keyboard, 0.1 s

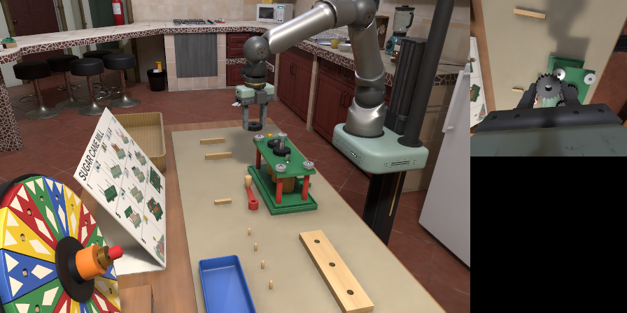R 61 389 1011, 0 100 0, 90 0 44, 49. Base. Camera 592, 0 45 90, 100 -1 0

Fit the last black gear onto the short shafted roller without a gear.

> d14 r11 s19 x10
